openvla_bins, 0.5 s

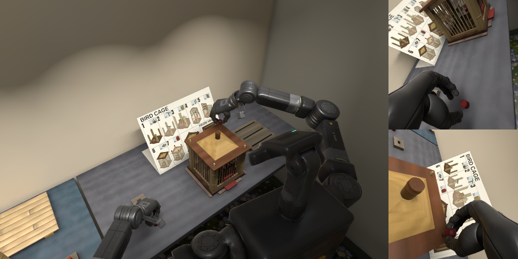R 120 -39 1181, 5 57 82, -98 -11 14, 13, tips 15 32 124, 23 58 125, 6 61 125, -10 43 56, -22 41 51. L -164 355 1012, 2 73 68, -26 66 -70, 27, tips 14 -26 124, 24 -68 125, 7 -68 126, -10 -40 66, -21 -39 60. Base. Camera 1013, -2 -73 -68

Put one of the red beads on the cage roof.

129 135 135 129 129 128 1 128 128 128 128 128 128 128 128 128 128 128 128 128 128 128 128 128 128 128 128 128 73 128 128 128 128 128 128 128 128 128 128 128 128 128 128 128 128 128 128
